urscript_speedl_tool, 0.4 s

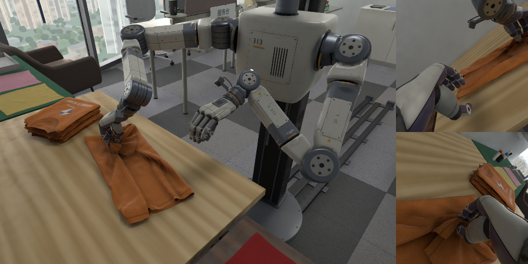R -296 558 784, -1 100 0, -98 -1 21, 2, tips 16 43 121, 21 59 125, 4 59 124, -12 56 122, -28 58 110. L 7 480 705, -33 91 -26, 71 42 56, 44, tips 14 -17 124, 21 -76 125, 4 -76 125, -13 -77 122, -28 -78 109. Base. Camera 1387, 0 55 84, 100 0 0

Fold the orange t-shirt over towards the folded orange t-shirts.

speedl(in_tool([0.010, 0.018, 0.000, 0.00, 0.00, 0.00]), a=5) # right
rq_move(254) # right
set_thumb([0.000, 0.000, 0.000]) # right
set_index([0.000, 0.000, 0.000]) # right
set_middle([0.000, 0.000, 0.000]) # right
set_ring([0.000, 0.000, 0.000]) # right
set_little([0.000, 0.000, 0.000]) # right
speedl(in_tool([0.000, 0.000, 0.000, 0.00, 0.00, 0.00]), a=5) # left
rq_move(138) # left
set_thumb([0.000, 0.000, 0.000]) # left
set_index([0.000, 0.000, 0.000]) # left
set_middle([0.000, 0.000, 0.000]) # left
set_ring([0.000, 0.000, 0.000]) # left
set_little([0.000, 0.000, 0.000]) # left
set_base([0.000, 0.000, 0.000])
